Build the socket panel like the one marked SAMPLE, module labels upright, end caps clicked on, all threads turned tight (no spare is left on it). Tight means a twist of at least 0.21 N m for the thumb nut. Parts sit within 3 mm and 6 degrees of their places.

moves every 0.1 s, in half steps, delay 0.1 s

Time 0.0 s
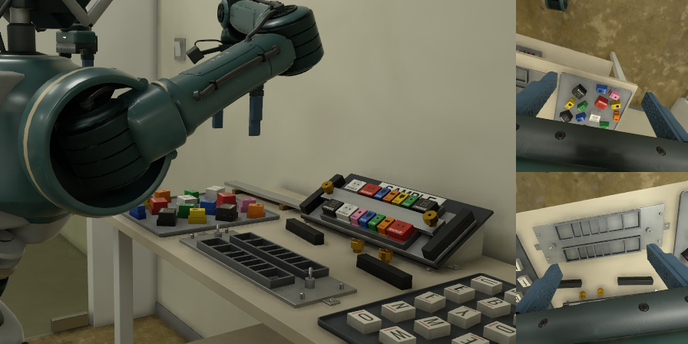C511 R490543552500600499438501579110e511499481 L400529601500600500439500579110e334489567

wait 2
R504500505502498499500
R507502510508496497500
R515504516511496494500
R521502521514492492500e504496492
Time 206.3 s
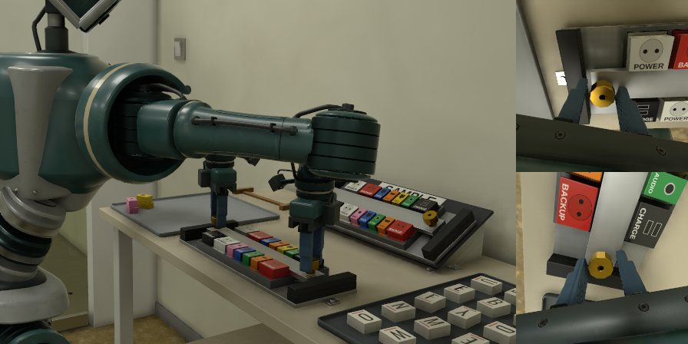C511 R526600523500600500526500597037e528532449 L480598590500600500552500414037e419541632

R500500500500386498500 L498500500500386498500
R500500500500386498500 L500500500500386498500
R500500500498384500500 L500500500500384500500
R500500500498384500500 L500500500502384500500
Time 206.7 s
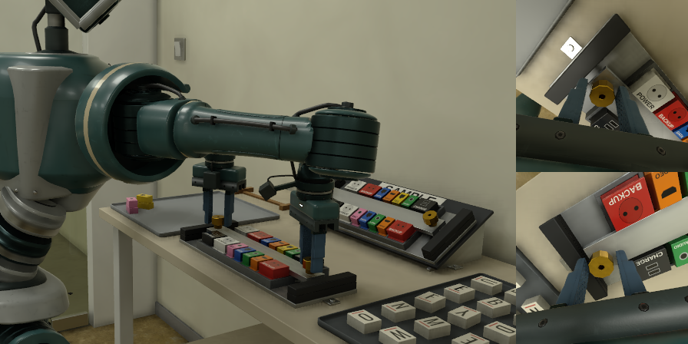C511 R526600523500600500447500585037e528531449 L480598590501600500598499479037e418542632

R500500500500384500500 L500502498502384500500
R500500500500400500485e500494500 L500500498500400500485e503508497
R500500500500476500500 L500500500500476500500
R500500502500560500500 L500500502500560500500
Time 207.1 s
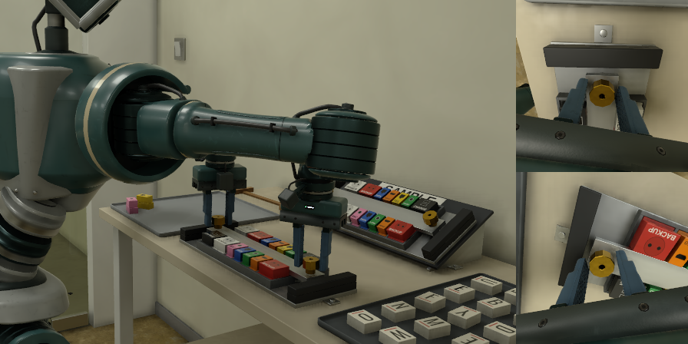C511 R526600523500600500404500528030e528531449 L480598590500600500587500549029e418544632

R500500500500606500500 L500500502500606500500
R500500500500616500500 L500500500498616501500
R500500500500616500493 L500500500498616501494
R500500500500616500504e502498500 L500500500500616502500
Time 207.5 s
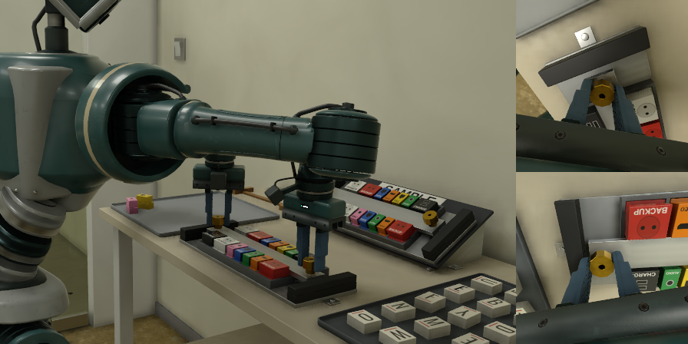C511 R526600523500600500447500585028e528532449 L480598590500600500598500480027e418542632

R500500502502614500500 L502500500500614502500
R500500502502614500500 L502500500498616501500
R500500502502616500500 L502500500498616501500
R500500502502616500500e502498500 L502500500500616500500
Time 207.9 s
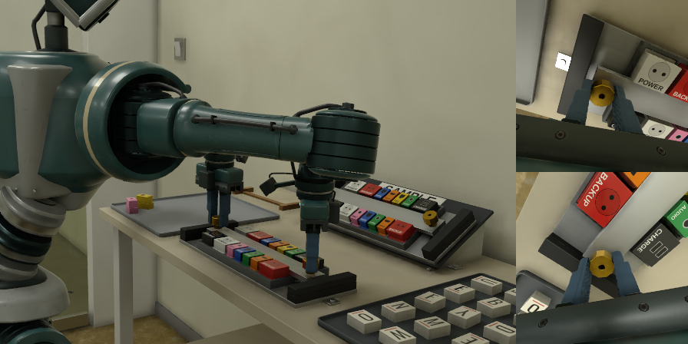C511 R526600522500600500525500597028e528532449 L480598590500600500552500414027e418540632

R500500502502616500500 L502500500500616500500
R499500504502616500500 L502500500498616500500
R499500504502616500500 L502500500498616501500
R499500504502616500500 L502500500498616501500
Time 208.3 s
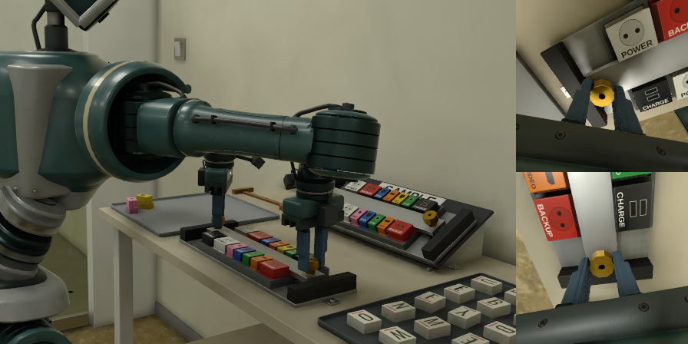C511 R526600522500600499588500547028e528532449 L480598590500600500472500404027e419539632

R501500504502616500500e500496500 L502500500498616500500e502496500
R501500504502616500500 L502500499498616500500
R501500504502616500500 L502500499498616501500
R501500504502616500500 L502500499498616501500
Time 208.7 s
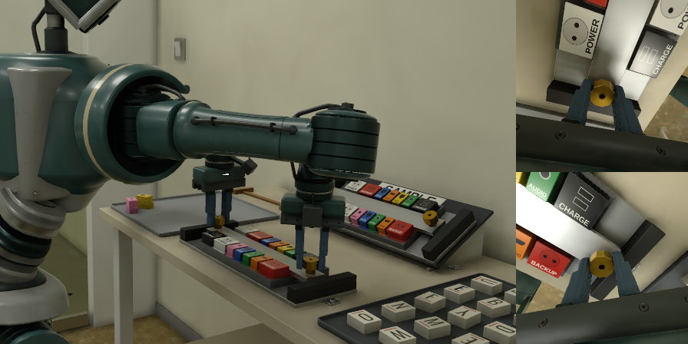C511 R526600522500600499594500467028e528532449 L480599590500600500411501455027e419538632

R501500502502616499500 L502500499498616501500
R501500502502616499500 L500500498498616501500
R501500502502616500500e500498498 L500500498498616501500
R501500502502614500500 L500500498498616501500
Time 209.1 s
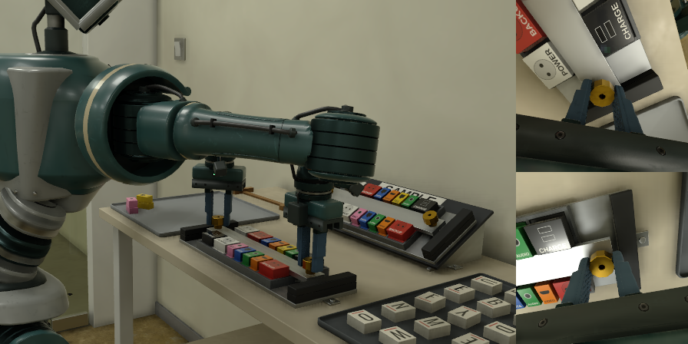C511 R526600522500600499540499408028e528532449 L480599590501600500406500535027e419537632

R501500502502616500500 L500500500497616503500
R501500502502616500500 L500500500497616503500
R501500502502616500500 L500500500500616502500
R502500500500616500500e502496500 L500500500500616500500
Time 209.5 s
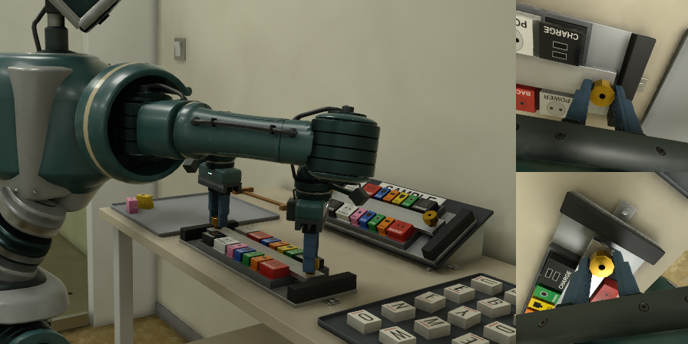C511 R526600523500600500460500408028e528533449 L480599590500600500462500592027e419536632

R502500500500616500500 L500500500500616500500
R502500500500608500500 L500500500500608502500
R502500500500570500500 L500500500500570502500
R502500500500528500500
